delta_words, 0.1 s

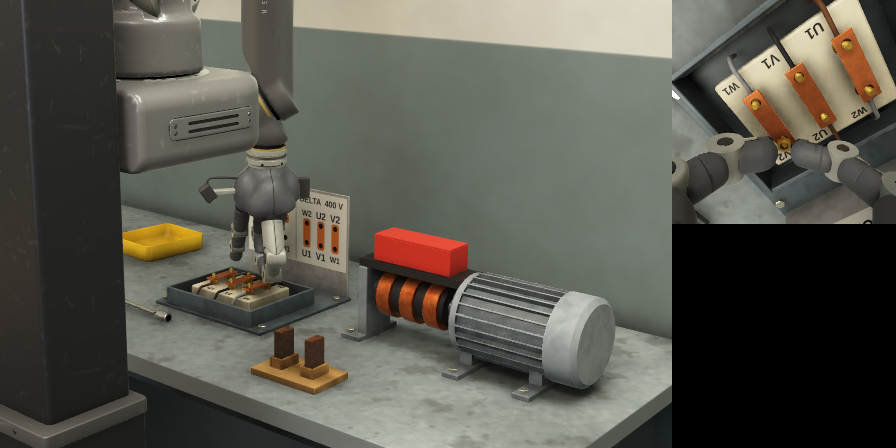R -101 518 1639, 0 100 3, -24 -3 97, 9, tips 0 -17 158, 30 111 168, 0 15 161, -30 108 169. Base. Camera 573, 0 26 97, 100 -1 0

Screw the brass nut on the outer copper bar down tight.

R right 0 ccw 3 close 1t500500500i500512490m500499499r500513491
